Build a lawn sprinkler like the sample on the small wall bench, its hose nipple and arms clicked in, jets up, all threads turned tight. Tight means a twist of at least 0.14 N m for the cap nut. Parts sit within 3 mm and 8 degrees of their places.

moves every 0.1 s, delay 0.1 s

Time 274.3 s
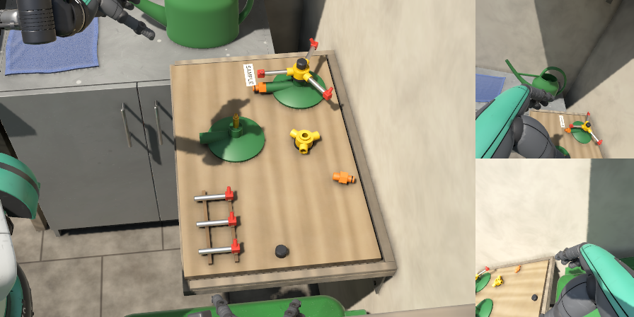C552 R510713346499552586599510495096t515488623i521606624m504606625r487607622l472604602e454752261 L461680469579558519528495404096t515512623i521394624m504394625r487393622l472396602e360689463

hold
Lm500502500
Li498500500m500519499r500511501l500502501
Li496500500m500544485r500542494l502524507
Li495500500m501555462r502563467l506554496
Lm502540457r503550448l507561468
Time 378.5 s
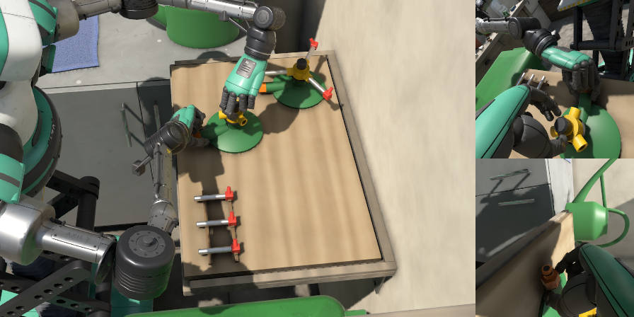C552 R483786486562575525463500593009t515532623i515568625m506545562r490543556l478542551e465727370 L504768492500600501548500588029t516473623i523429625m506429624r490460565l479461559e444729545

L499499503499448500500e463497534
L499499503499447500500
L498500502499448499500
L497500501499449499500
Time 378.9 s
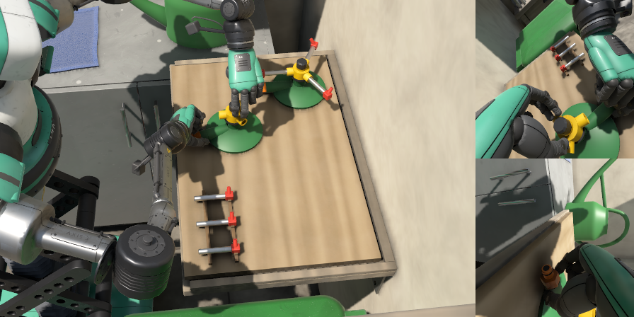C552 R483786486562575525463500593009t515532623i515568625m506545562r490543556l478542551e465727370 L504767493500600501475499597035t515478625i524428625m506428625r490460566l479461560e430728559

L497500501499450500500
L498499501499451500500
L498500500500450500500
L498500499500449500500e512500494
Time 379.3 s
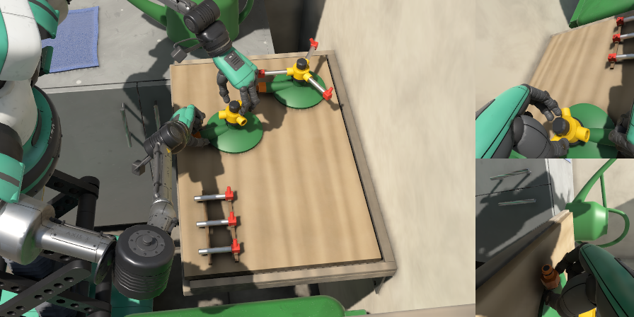C552 R483786486562575525463500593009t515532623i515568625m506545562r490543556l478542551e465727370 L503768494500600500416500554035t515478625i524428625m506428625r490460566l479461560e421726565

L499499499500462499500
L500498500500483499500
hold
hold
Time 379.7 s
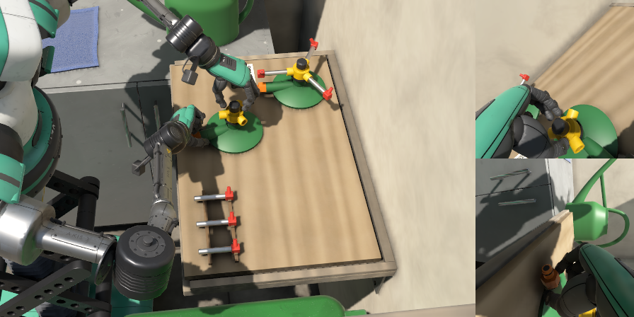C552 R483786486562575525463500593009t515532623i515568625m506545562r490543556l478542551e465727370 L502767493501600500400501505035t515478625i524428625m506428625r490460566l479461560e424726563

hold
L500500500
Lt500495500i500503500m500504500
L499501501500500501500t500494500i500504500m500505500
L499501502500500502500t500494500i500504500m500505500
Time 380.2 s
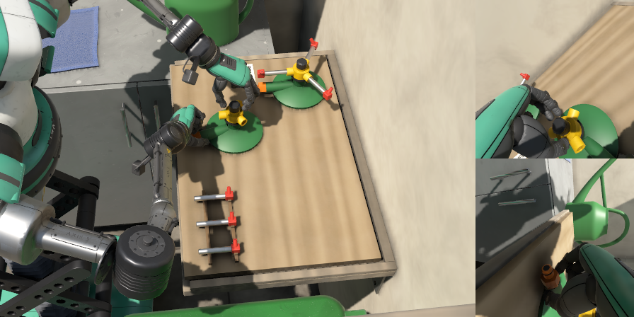C552 R483786486562575525463500593009t515532623i515568625m506545562r490543556l478542551e465727370 L502767494501600500400501505034t515477625i524429625m506429625r490460566l479461560e424726563

Lt500495500i500504500m500505500
L500500500500501500500t500495500i500499500m500505500
Li500499500m500505500
L499500500500501500500t500501500m500505500
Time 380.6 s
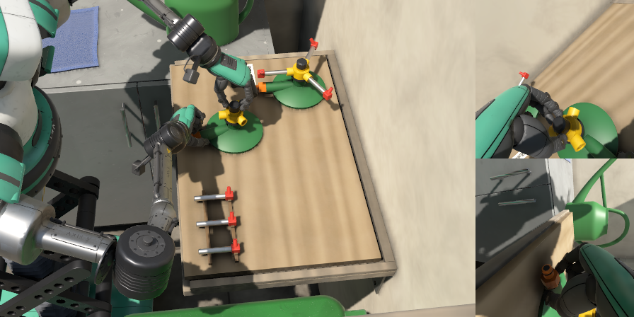C552 R483786486562575525463500593009t515532623i515568625m506545562r490543556l478542551e465727370 L502768494499600500400499506022t515471625i524432625m506435625r490460566l479461560e424726563

Lm500505500
Lm500505500
L500500500500501500500t501488497i499505499m500504498r500500499l500500499
Lt502479494i499509498m500507496r500500497l501500497
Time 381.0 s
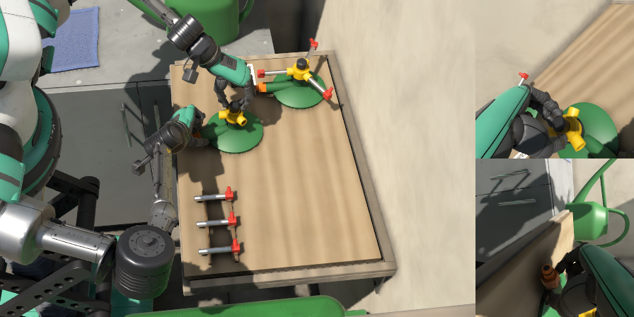C552 R483786486562575525463500593009t515532623i515568625m506545562r490543556l478542551e465727370 L502768494499600500400499506021t515472625i524431625m506440626r490460566l479461560e424726563

Lt502478493i499509498m500508495
Lt503477492i498511497m499510495r500500497l501499497
Lt503474490i498514496m499511495r500500497l501500497
Lt503473488i498515495m499511494r500500497l500500498
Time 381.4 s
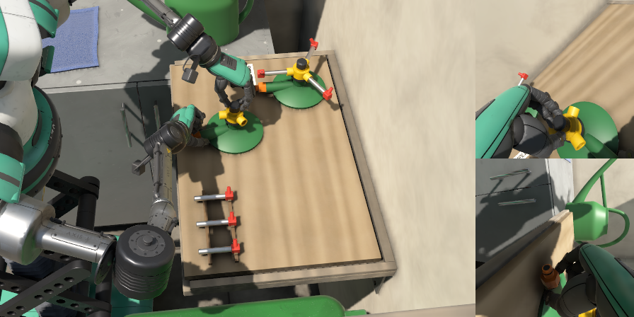C552 R483786486562575525463500593009t515532623i515568625m506545562r490543556l478542551e465727370 L502768494499600500400499507014t515467624i524432625m506442624r490460563l479461557e424726563

Lt504472488i498517495m500512495r500500497l500500498
Lt504472487i498518494m500512494r500500497l500500498
L500498499l500499498
hold
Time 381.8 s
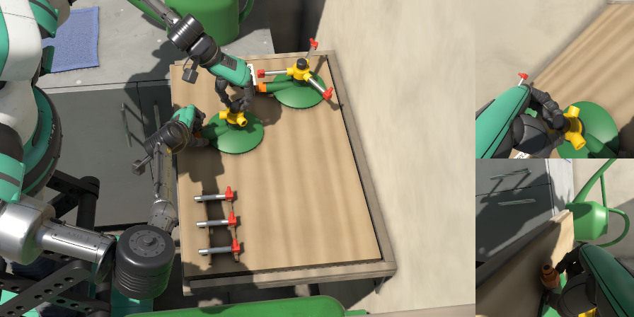C552 R483786486562575525463500593009t515532623i515568625m506545562r490543556l478542551e465727370 L502768494499600500400499507012t514465624i524433625m506444624r490460559l479461554e424726563

Lt505471487i497519494m499512494r500499498l500499499
Lt506467484i496521493m499514493l500499499
Lt506465482i496522492m498515492l500499499
L499498500t507464481i496523492m498515491r499499499l500499499
L500497500500515500500i496524491m500509495
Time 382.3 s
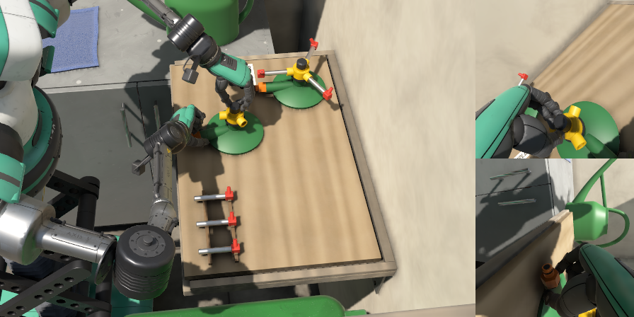C552 R483786486562575525463500593009t516532623i515568625m506545562r490543556l478542551e465727370 L502768494499600500400499507007t514463623i524433625m505449622r490459557l478459552e424726563

L501497500500536500500i495526490m502505497r500498499
L502497501499538499500
L501497501499521499500t508466482i496528489m499507496
hold
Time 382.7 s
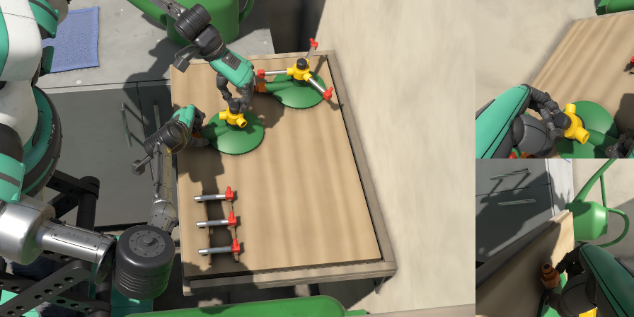C552 R483786486562575525463500593009t516532623i515568625m506545562r490543556l478542551e465727370 L502768494500600500410500544003t515461623i523431625m507454619r490458556l478458551e420725565

hold
hold
L500498498500521501500
L501499498500541501500
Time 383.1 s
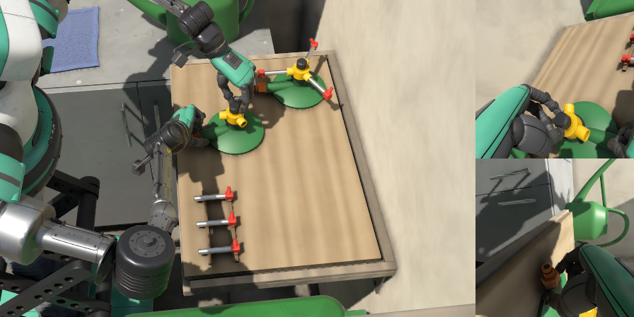C552 R483786486562575525463500593009t516532623i515568625m506545562r490543556l478542551e465727370 L502767494500600500413500549002t516461623i524431626m505457618r490457556l478458551e420725565

L501499498499536500500
L500499498500517500500t505468483i496530488
hold
hold
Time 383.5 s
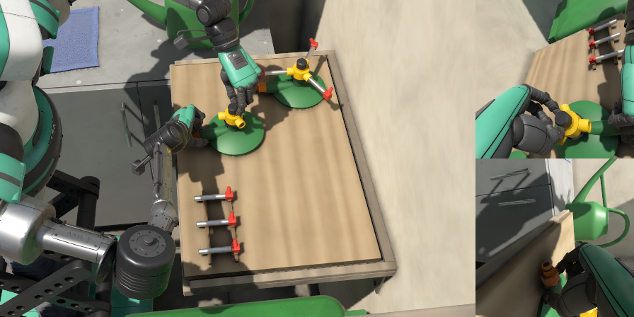C552 R483786486561575525463500593009t517533623i515569625m506545562r490543556l478542551e465727370 L503767494499600499441500581000t517460623i524431626m505458618r490457556l478458551e423726563

L498500500500502500500
L498501500500510500500
L499501500501517500500
Rt499516495 L499502500501513500500t504469484i495531488e507498496
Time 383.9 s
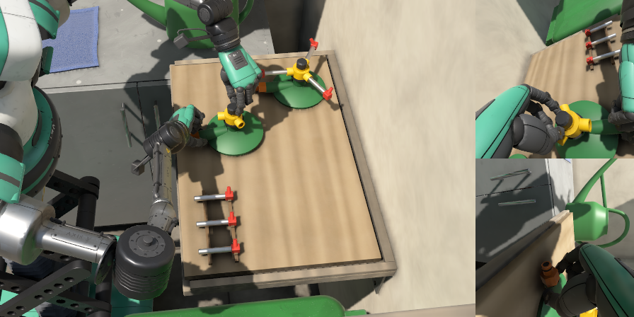C552 R482786486561575525463500593009t517533623i515569625m506545562r490543556l478542551e465727370 L503767494500600499444501583000t517459623i525431626m505458618r490457556l478458551e424727563

L498502500501506500500
hold
hold
Lt503476489i502526491m500502499
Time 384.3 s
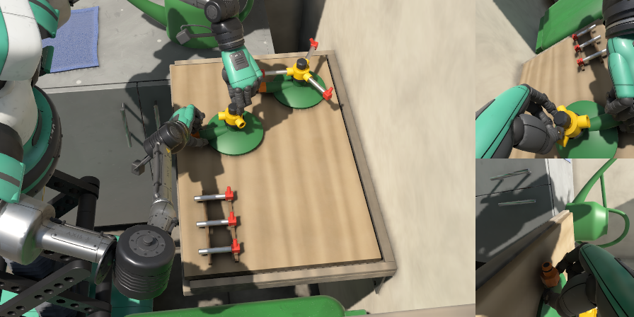C552 R482786486562575525463500593009t517533623i515569625m506545562r490543556l478542551e465727370 L503767494500600500457501590000t516459623i519431626m505459617r490457556l478458551e425726562

Lt501492497i501508498m500501500
Rt498516494i503481494 Lt500501500i499499500m500499500
Li499499500
L498500500t500501500i499499500m500497500
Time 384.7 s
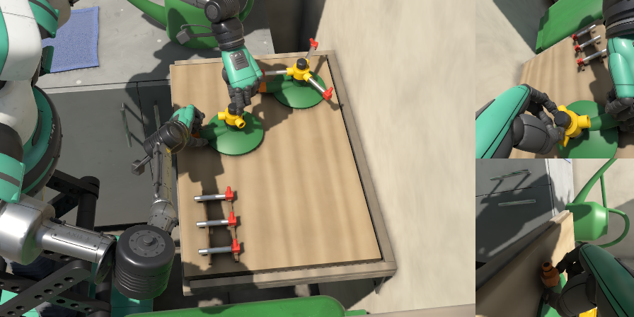C552 R482786486561575525463500593009t517533623i515569625m506545562r490543556l478542551e465727370 L503767494500600500457500590002t516461623i520429626m505458618r490457556l478458551e425726562

Lt500502500i499498500m500497501
Lt500508500i500495500m499490503r500501501l500501501
Lt499516500i502489499m499479506r500503503
Lt499518500i504490499m500471507r500502506l501502505
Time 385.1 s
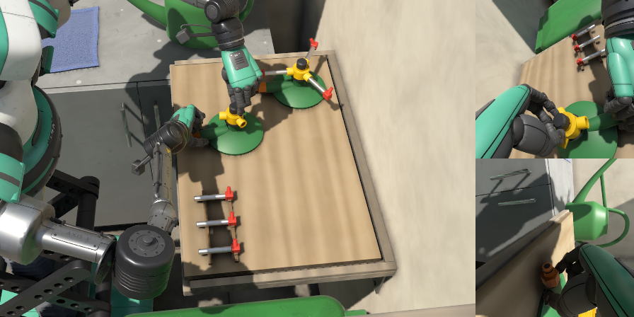C552 R483786486562575525463500593009t516533623i516569625m506545562r490543556l478542551e465727370 L503767494500600500457500590010t516465624i518426626m505455618r490458556l478459551e425726562

Lt499511500i504495499m500470506l501501504
Lt500503500i503501500m502475503r500500503
Li501504500m502493501r500500502l500500502
Lt500499501i501505501m502504501r500500502
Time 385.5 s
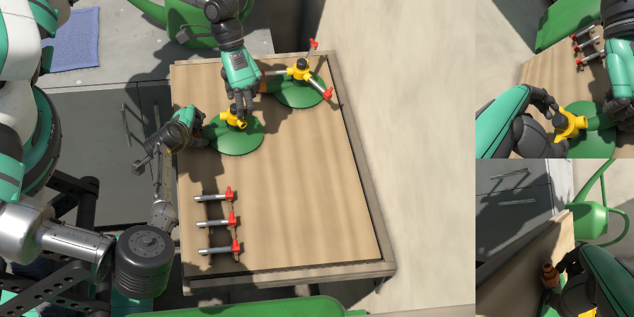C552 R483786486562575525463500593009t516533623i516569625m506545562r490543556l478542551e465727370 L503767494500600500457500590046t515481624i523417625m505421625r490460562l479460555e425726562

Li500505500m501508500l500500502
Li500505500r500500502l500500502
Li500504500r500500502
Li500503500r500500502l500500501
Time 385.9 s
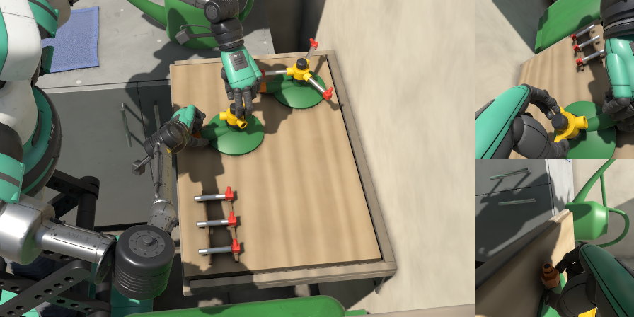C552 R483786486562575525463500593009t516533623i516569625m506545562r490543556l478542551e465727370 L503768494500600500457500590040t515480625i524424625m507426625r490460564l478460558e425726562

Ll501500501
L500499500
hold
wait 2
L500500500500497501500t500497499i500501500
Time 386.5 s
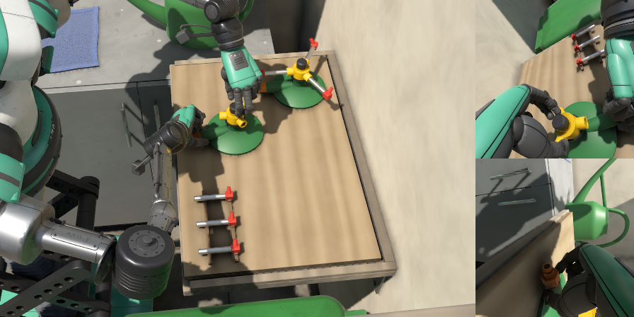C552 R483786486562575525463500593009t516533623i516569625m506545562r490543556l478542551e465727370 L503767494500600500457500590038t515480625i524426625m507426625r490460566l479460559e425726562

L500501500500493501500t501490498i500504499m499504499r500500499l500500499
L499500501500483500500t500497500i500501500m500501500r499500500l500501500
L499500501500473500500t501492498i500504499m500504499r500500498l500500499
L498500501500463500500t500505501i500500501m500500501r500500501l500500501
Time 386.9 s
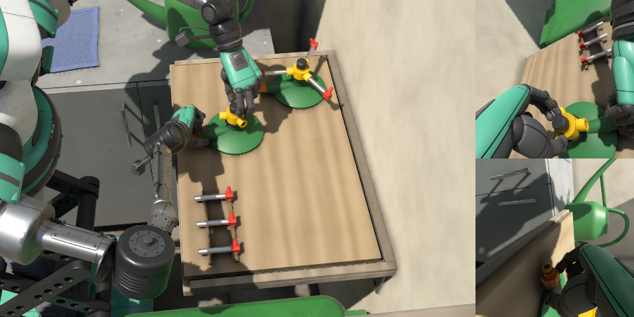C552 R483786486562575525463500593009t515533623i516569625m506545562r490543556l478542551e465727370 L503768494499600500446499584030t515473623i524428625m506428625r490460565l479461559e424726563

L497500501500455500500r500500501
L497500500500452500500i500499501
L498499500500451500500
L498499499500451500500
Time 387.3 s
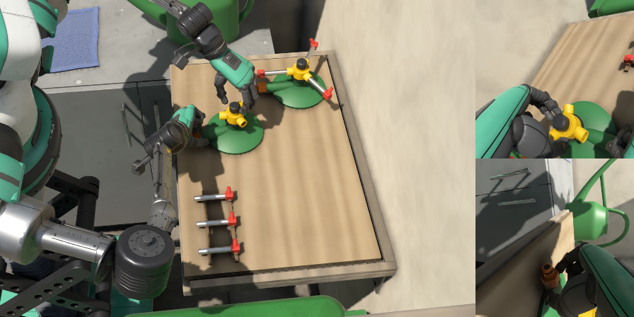C552 R483786486562575525463500593009t515533623i516568625m506545562r490543556l478542551e465727370 L502768494499600500407499537034t515477624i524428626m506428625r490460566l479461560e421725565

L498500499501451500500e529505482
L498500498501450501500
L499499498501453501500
L499500499501471501500
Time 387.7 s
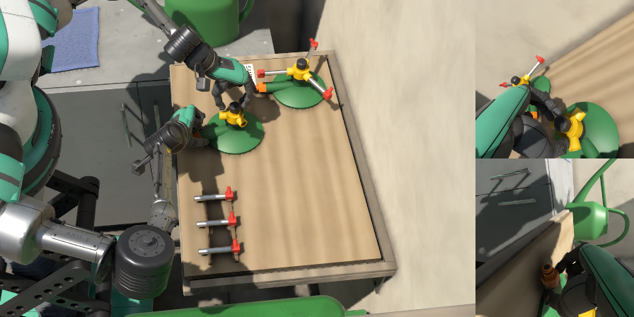C552 R483786486562575525463500593009t515533623i516568625m506545562r490543556l478542551e465727370 L501767494500600499406499465035t515478624i524428626m506428625r490460566l479461560e431727558

hold
hold
L499500500
L500500499500500500500
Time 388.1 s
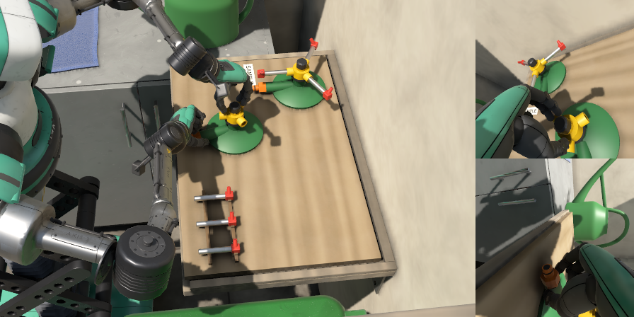C552 R483786486562575525463500593009t515533623i516568625m506545562r490543556l478542551e465727370 L501767494499600500418499442035t515478624i524428626m506428625r490460566l479461560e437729553

L500500499
Lt500494500i500507500m500505500
L500500498
Li500508499m500506500
